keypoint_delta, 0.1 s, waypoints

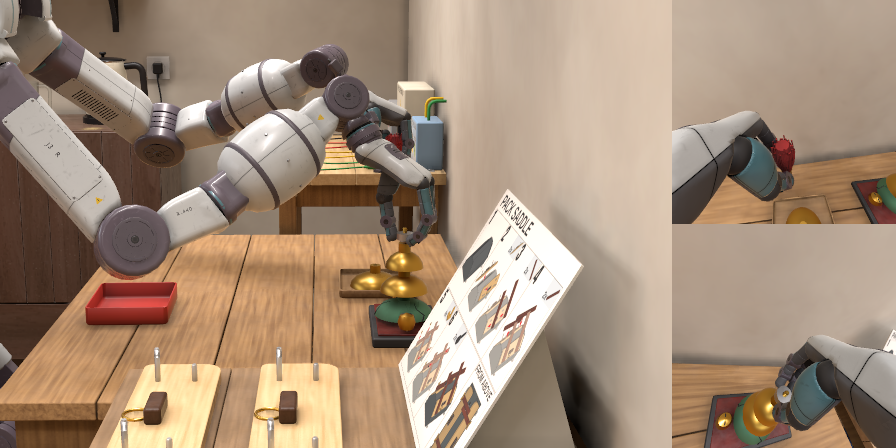R 122 408 1777, 0 100 2, 85 1 -53, 23, tips 20 34 154, 34 78 155, 9 77 155. L 114 335 2083, 9 91 -39, -98 1 -21, 0, tips 22 -44 153, 25 -74 154, 9 -56 79. Base. Camera 590, 0 22 98, 100 0 0

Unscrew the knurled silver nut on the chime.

R500498504515501488484500499t502512497i499498499m499497498 L501500500503500502494500500t504481494i502520493m500500500 B500500500
